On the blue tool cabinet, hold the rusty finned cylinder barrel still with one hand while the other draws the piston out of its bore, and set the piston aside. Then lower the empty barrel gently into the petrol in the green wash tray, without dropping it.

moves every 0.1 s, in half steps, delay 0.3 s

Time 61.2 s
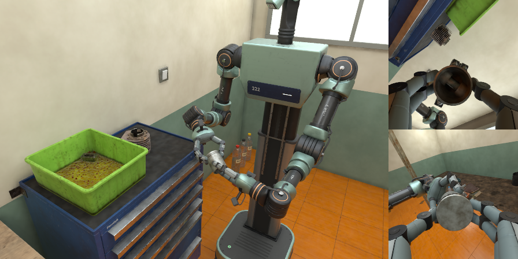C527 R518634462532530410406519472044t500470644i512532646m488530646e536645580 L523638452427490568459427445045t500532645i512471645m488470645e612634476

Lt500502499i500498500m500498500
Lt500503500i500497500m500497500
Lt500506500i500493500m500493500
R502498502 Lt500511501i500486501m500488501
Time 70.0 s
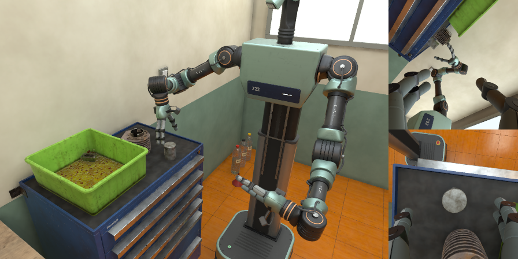C527 R471642521515599494461501408126t500425646i512574647m488574646e479606599 L542641434427489568459427445074t500546646i512455646m488455647e623630462

R432500525508488544500
R420498533512482554500
R418486533516478556500
R420474529516478554500
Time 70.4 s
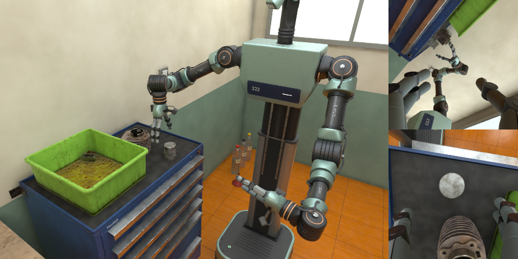C527 R463642523500600498464498407126t500424646i512574647m488574646e479605600 L542641434427490568459427445074t500546646i512455646m488455647e623630462

R434470523514480548500
R450470516512484538500
R468474510510488526500
R482482506506492516500
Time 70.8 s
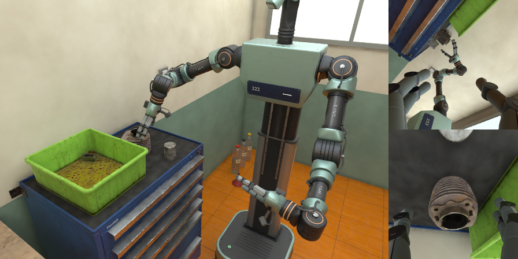C527 R441638530456590505482496402126t500424646i512574647m488574646e477597606 L542641434427490568459427445074t500546646i512455646m488455647e623630462

R494490504502496508500
hold
hold
hold
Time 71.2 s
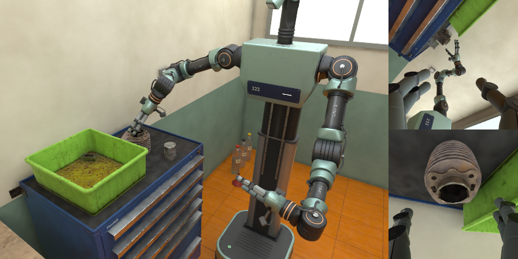C527 R434634532441581505491500400126t500424646i512574647m488574646e477595607 L542641434427490568459427445074t500546646i512455646m488455647e623630462

hold
hold
R502506502
R500516502500502500500
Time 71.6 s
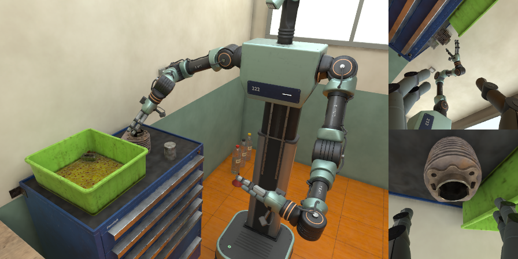C527 R434634532440580505491500400126t500424646i512574647m488574646e477594608 L542641434427490568459427445074t500546646i512455646m488455647e623630462

R500532504
R500544502
R500546502
R500544502500502500500
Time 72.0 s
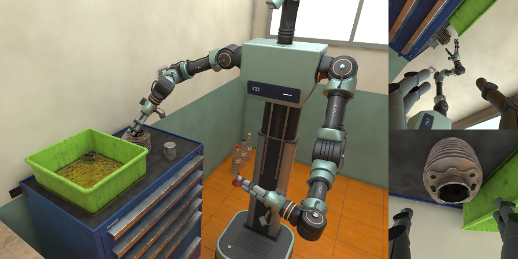C527 R434636532440580506491500400126t500424646i512574647m488574646e478597607 L542641434427490568459427445074t500546646i512455646m488455647e623630462

R502540502
R504534500
R504524502
R502514502
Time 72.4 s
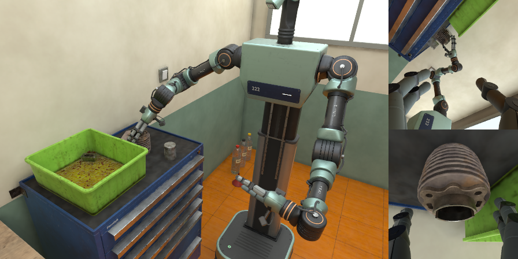C527 R433647532441580506489500401126t500424646i512574647m488574646e486611605 L542641434427490568459427445074t500546646i512455646m488455647e623630462

R502504502
hold
hold
Rt500505499m500495500
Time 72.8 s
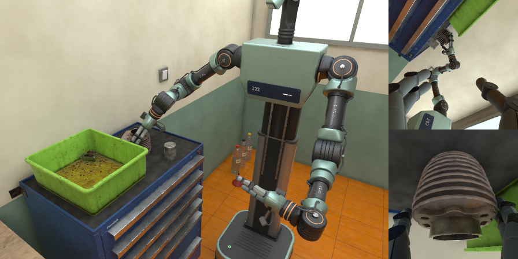C527 R433653532441580506490500401126t500424646i512574646m488574646e489614605 L542641434427490568459427445074t500546646i512455646m488455647e623630462

Rt500512499m500488500
Rt500511499m500488500
Rt500510500m500497500
Rt500506503i500491503m500493503
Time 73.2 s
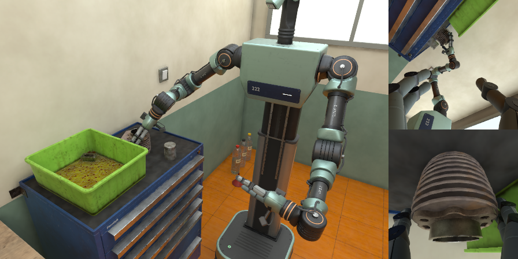C527 R433653532441580506489500401126t500426646i512574646m488572647e489614605 L542641434427490568459427445074t500546646i512455646m488455647e623630462

Rt500527504i500474506m500475504
Rt500548500i500458506m500457502
Rt500555495i500457504m500452500
Rt500556493i500459502m500451498
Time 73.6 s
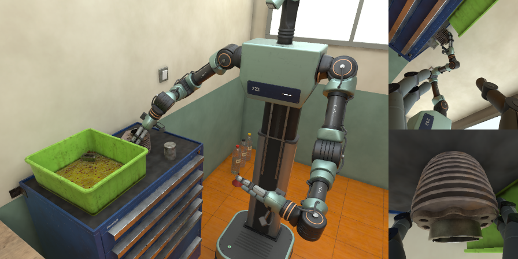C527 R433653532441580506490500401116t500436646i512571647m488567647e489614605 L542641434427490568459427445074t500546646i512455646m488455647e623630462

L502498502
Rm500450498
Ri500458503
hold
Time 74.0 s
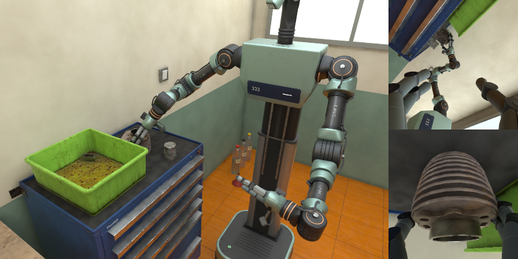C527 R433653532441580507489500401111t500438647i512567648m488565647e489614605 L542641434427490568459427445074t500546646i512455646m488455647e623630462

hold
hold
R502498498
hold
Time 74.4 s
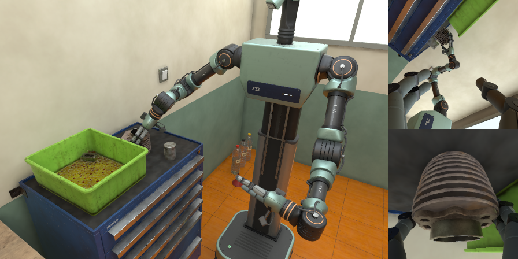C527 R433653532440580506490500401111t500438646i512568647m488566647e489614605 L542641434427490568459427445074t500546646i512455646m488455647e623630462

R502496498
hold
hold
R500490498
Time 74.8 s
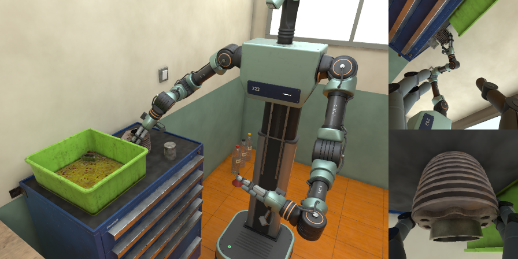C527 R433653532440580506490500401111t500438646i512567648m488566647e489615605 L542641434427490568459427445074t500546646i512455646m488455647e623629462

R498478500
R494454502500502502500
R492428504500504502500
R490406506500506502500i500455503m500452499
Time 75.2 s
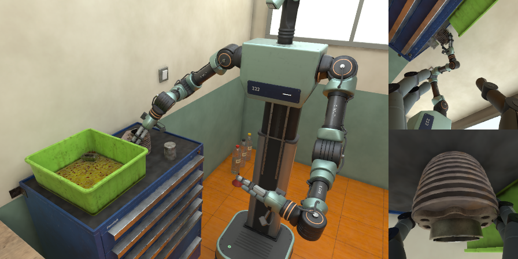C527 R433652532441580506489500401111t500438646i512567648m488566647e488614605 L542641434427490568459427445074t500546646i512455646m488455647e623630462

R492384508500510502500
R490380510500512504500
R486392508500510504500
R478404504500504502500
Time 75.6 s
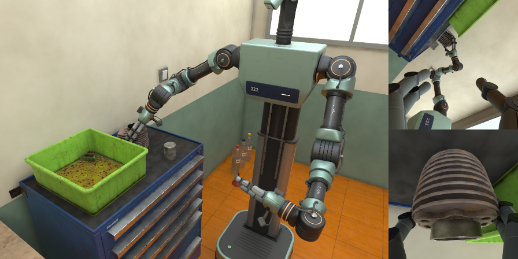C527 R429640533442581509485501401111t500438646i512567648m488566647e479601605 L542641434427490568459427445074t500546646i512455646m488455647e623630462

R470408498500496502500
R462410488500488502500
R460418480498480502500
R460432468498478504500
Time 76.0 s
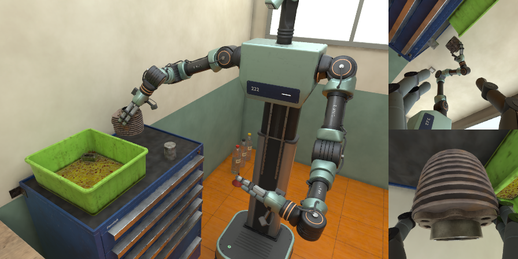C527 R425622534442581512480501402111t500438646i512567648m488566647e474594603 L542641434427490568459427445074t500546646i512455646m488455647e623630462

R460444458500478504500
R460470444498478504500
R459488434498480504500
R461498428498480504500
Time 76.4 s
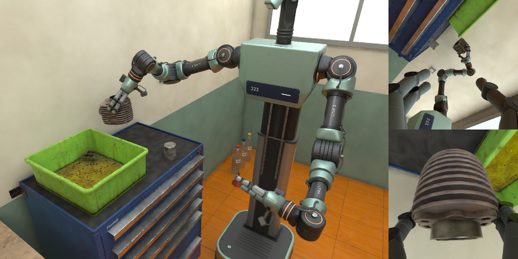C527 R414608529441581505492501400111t500438646i512567648m488566647e471594595 L542641434427490568459427445074t500546646i512455646m488455647e623630462

R461498426498480504500
R463498428498480504500
R463494428498480504500
R463492430498480504500
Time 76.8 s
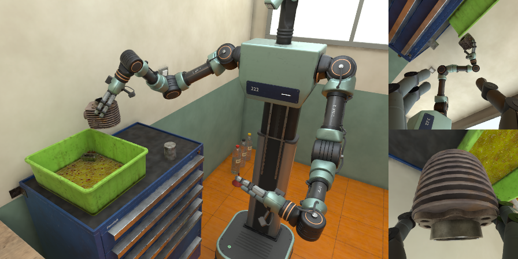C527 R403608515442581496508501400111t500438646i512567648m488566647e472605574 L542641433427490568459427445074t500546646i512455646m488455647e623630462

R467490434496482506500
R476488448496486504500
R488484464496490504500
R500478484
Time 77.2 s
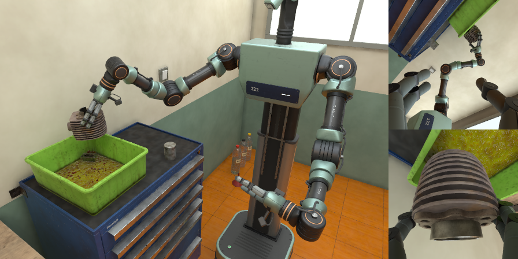C527 R392612499443581488523501403111t500438646i512567648m488566647e474605556 L542641433427490568459427445074t500546646i512455646m488455647e623630462

R508474496
hold
hold
hold
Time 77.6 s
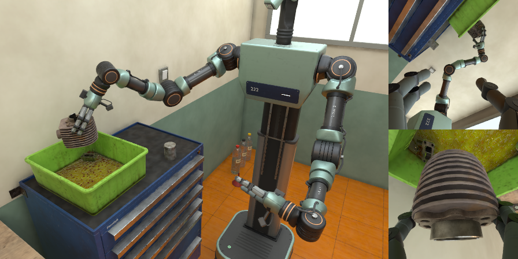C527 R386614491444581483530501405111t500438646i512567648m488566647e474602548 L542642433427490568459427445074t500546646i512455646m488455647e624630463

hold
R512480500
R514476502
R516474504
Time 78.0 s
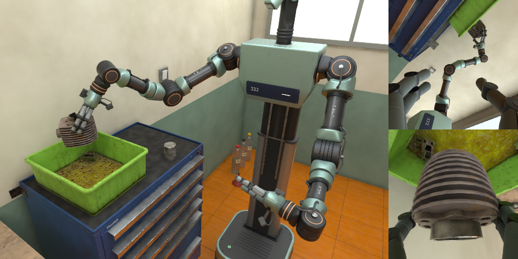C527 R386613491443581483530500405111t500438646i512567648m488566647e474601548 L542641434427490568459427445074t500546646i512455646m488455647e623630462

hold
hold
hold
hold
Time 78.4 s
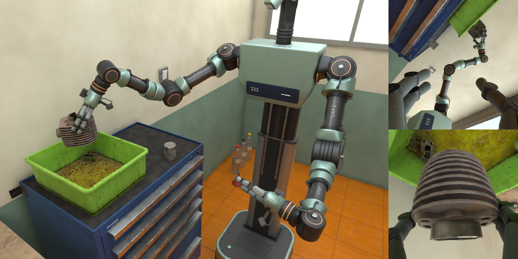C527 R387612491443581482530500405111t500438646i512567648m488566647e474601548 L542641433427490568459427445074t500546646i512455646m488455647e623630462

R512490498
R512498492498500504500
R514514486
R512522480498500504500
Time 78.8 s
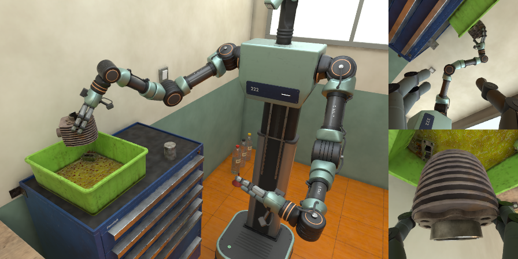C527 R387612491443580482530500405111t500438646i512567648m488566647e475602548 L542642433427490568459427445074t500546646i512455646m488455647e623630462

R512530478498500504500
R512530476498500506500
R512528478498500506500
R514528478
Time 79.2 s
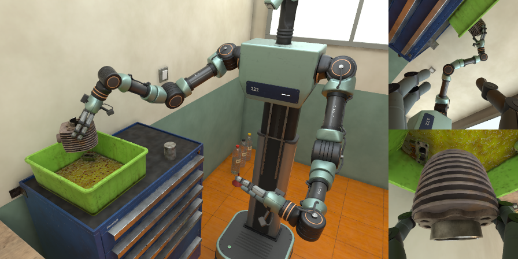C527 R387620487442580482530500405111t500438646i512567648m488566647e477605546 L542641434427490568459427445074t500546646i512455646m488455647e623630462

R514528480498500504500
R512526482498500504500
R510518488
R510514494498498504500
